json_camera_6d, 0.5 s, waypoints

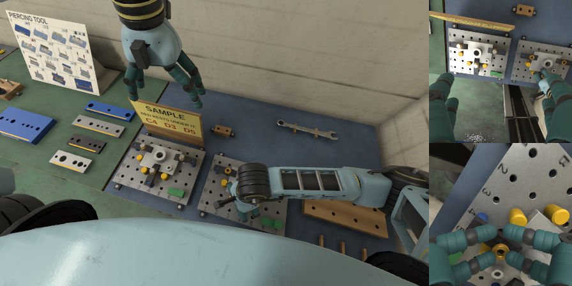R 84 191 565, 0 49 87, -37 -81 45, 5, tips 19 -11 109, 19 10 109, -19 13 110, -19 -13 110. L -95 -103 352, 0 49 87, 99 13 -7, 112, tips 19 66 131, 19 -66 131, -19 -66 131, -19 66 131. Base. Camera 653, 0 -49 -87
{"right": {"position": [0.084, 0.191, 0.565], "rotation": [-0.928, 0.326, -0.180, -0.372, -0.811, 0.451], "gripper": 0.005, "thumb": [0.019, -0.011, 0.109], "index": [0.019, 0.010, 0.109], "middle": [-0.019, 0.013, 0.110], "ring": [-0.019, -0.013, 0.110]}, "left": {"position": [-0.095, -0.103, 0.352], "rotation": [0.148, -0.863, 0.484, 0.989, 0.128, -0.073], "gripper": 0.112, "thumb": [0.019, 0.066, 0.131], "index": [0.019, -0.066, 0.131], "middle": [-0.019, -0.066, 0.131], "ring": [-0.019, 0.066, 0.131]}, "base": [0.000, 0.000, 0.000]}

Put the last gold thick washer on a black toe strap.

{"right": {"position": [0.084, 0.195, 0.573], "rotation": [-0.928, 0.326, -0.180, -0.372, -0.811, 0.451], "gripper": 0.006, "thumb": [0.019, -0.011, 0.109], "index": [0.019, 0.011, 0.109], "middle": [-0.019, -0.007, 0.092], "ring": [-0.019, 0.008, 0.091]}, "left": {"position": [-0.095, -0.103, 0.352], "rotation": [0.148, -0.863, 0.482, 0.989, 0.128, -0.073], "gripper": 0.112, "thumb": [0.019, 0.066, 0.131], "index": [0.019, -0.066, 0.131], "middle": [-0.019, -0.066, 0.131], "ring": [-0.019, 0.066, 0.131]}, "base": [0.000, 0.000, 0.000]}
